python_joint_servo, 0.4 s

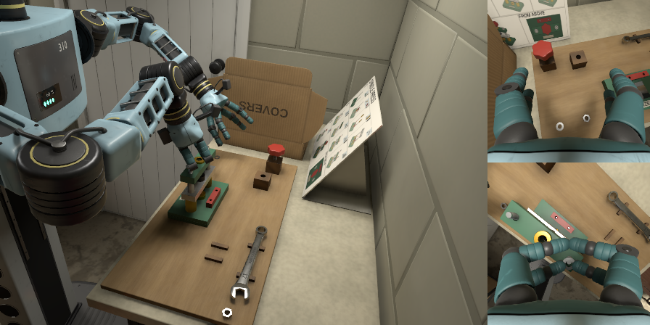R joints 80 27 -82 117 -114 86 -31, 427 3 1010, 30 17 -94, 49 -87 0, 0, tips 19 -6 108, 19 7 109, -19 12 109, -19 -12 109. L joints 58 87 -78 133 -138 34 -46, 485 236 992, 70 -33 -64, -42 -91 0, 112, tips 19 66 131, 19 -66 131, -19 -65 131, -19 66 131. Torso joints 739. Base. Camera 563 -669 1443, -4 85 -52, 99 9 7
right.servo_j([1.394, 0.473, -1.437, 2.040, -1.994, 1.509, -0.545])
right.gripper.move(0.000)
right.move_thumb(0.019, -0.006, 0.108)
right.move_index(0.019, 0.007, 0.109)
right.move_middle(-0.019, 0.012, 0.109)
right.move_ring(-0.019, -0.012, 0.109)
left.servo_j([1.017, 1.510, -1.360, 2.322, -2.411, 0.586, -0.810])
left.gripper.move(0.112)
left.move_thumb(0.019, 0.066, 0.131)
left.move_index(0.019, -0.066, 0.131)
left.move_middle(-0.019, -0.065, 0.131)
left.move_ring(-0.019, 0.066, 0.131)
torso.move(0.739)
base.move(0.000, 0.000, 0.000)

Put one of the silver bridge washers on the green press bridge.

right.servo_j([1.380, 0.474, -1.452, 2.038, -2.013, 1.495, -0.544])
right.move_thumb(0.019, -0.005, 0.108)
right.move_index(0.019, 0.005, 0.107)
right.move_middle(-0.019, 0.008, 0.107)
right.move_ring(-0.019, -0.008, 0.107)
left.servo_j([1.017, 1.510, -1.360, 2.322, -2.409, 0.586, -0.811])
left.move_middle(-0.019, -0.066, 0.131)
